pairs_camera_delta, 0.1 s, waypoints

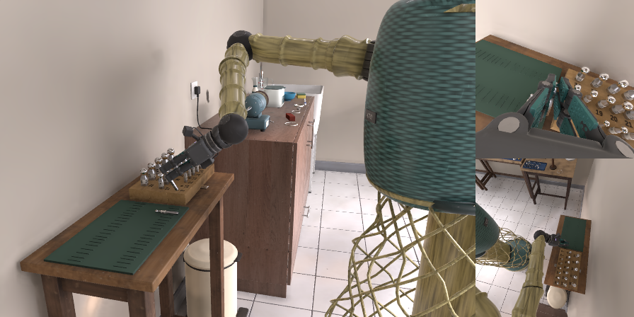R -202 37 1151, -82 52 25, 11 -27 96, 9. Camera 510, 0 -95 -31

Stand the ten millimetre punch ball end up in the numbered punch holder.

position x=+4 y=-5 z=+11 rotation rx=+1.0 ry=-1.5 rz=+5.2 grip=-9
